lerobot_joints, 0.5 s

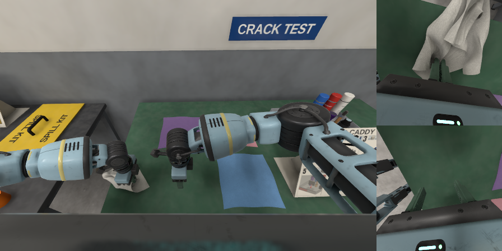R joints 88 8 -105 99 -103 76 4, 343 30 104, 0 1 -100, 100 1 0, 70. L joints 74 50 -101 107 64 -68 -25, 366 249 15, 0 1 -100, 100 1 0, 3. Torso joints 515. Base. Head 0 46. Camera 96 0 641, 70 0 -72, 0 -100 0
{"right_j1.pos": 88.5, "right_j2.pos": 7.9, "right_j3.pos": -104.7, "right_j4.pos": 99.1, "right_j5.pos": -102.6, "right_j6.pos": 75.6, "right_j7.pos": 3.7, "right_grip.pos": 64, "left_j1.pos": 74.0, "left_j2.pos": 49.6, "left_j3.pos": -101.4, "left_j4.pos": 107.3, "left_j5.pos": 64.1, "left_j6.pos": -67.8, "left_j7.pos": -25.0, "left_grip.pos": 2, "t1.pos": 514.6, "forward.pos": 0.0, "left.pos": 0.0, "turn_left.pos": 0.0, "pan.pos": 0.1, "tilt.pos": 45.8}

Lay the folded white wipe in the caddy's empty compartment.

{"right_j1.pos": 88.5, "right_j2.pos": 7.8, "right_j3.pos": -104.7, "right_j4.pos": 99.1, "right_j5.pos": -102.6, "right_j6.pos": 75.6, "right_j7.pos": 3.7, "right_grip.pos": 64, "left_j1.pos": 76.9, "left_j2.pos": 53.5, "left_j3.pos": -99.8, "left_j4.pos": 113.5, "left_j5.pos": 66.3, "left_j6.pos": -71.7, "left_j7.pos": -24.5, "left_grip.pos": 2, "t1.pos": 514.6, "forward.pos": 0.0, "left.pos": 0.0, "turn_left.pos": 0.0, "pan.pos": 0.0, "tilt.pos": 45.8}
